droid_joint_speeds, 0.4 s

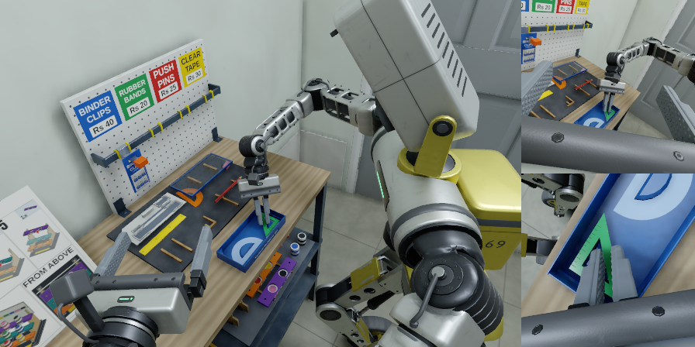R joints 77 57 -90 113 -75 64 -58, 364 -132 26, -15 49 -86, 96 29 0, 9. L joints 53 45 -6 88 -50 88 -36, 448 222 363, 5 -100 -7, -99 -6 11, 110. Torso joints 333. Base. Camera 265 491 712, 12 -76 -63, -99 -11 -5

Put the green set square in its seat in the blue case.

[-0.01, 0.00, 0.00, 0.00, 0.00, 0.00, 0.00, 0.87, 0.00, 0.00, 0.00, 0.00, 0.00, 0.00, 0.00, 0.00, 0.000, 0.000, 0.000, 0.000]
